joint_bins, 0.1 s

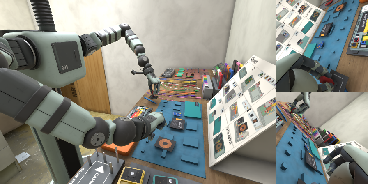R joints 97 40 37 91 -26 -15 -92, 545 -95 58, 22 45 -87, 37 79 50, 28, tips 13 11 91, 13 68 92, 6 37 62, -8 34 55. L joints 125 58 28 119 17 8 -74, 465 232 63, -1 -4 -100, -83 55 -2, 5, tips 12 -29 104, 20 -47 105, 5 -46 105, -9 -36 47. Torso joints 720. Base. Camera 614 -508 381, -29 88 -38, 95 29 -6

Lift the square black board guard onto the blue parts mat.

128 128 128 128 128 128 128 91 128 128 128 128 128 128 128 128 128 128 128 128 126 129 124 122 123 126 125 0 128 128 128 128 128 128 128 128 128 128 128 128 127 128 128 128
